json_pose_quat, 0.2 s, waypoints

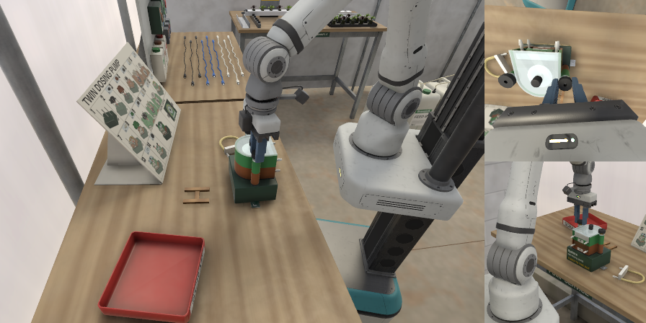R 424 275 161, 1 0 -100, -44 90 0, 26. Base. Camera 388 801 575, 10 -76 -64, -99 -16 3
{"arm": {"position": [0.424, 0.275, 0.161], "rotation": [0.004, -0.225, 0.974, -0.001], "gripper": 0.026}, "base": [0.000, 0.000, 0.000]}

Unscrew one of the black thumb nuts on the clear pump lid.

{"arm": {"gripper": 0.036}}
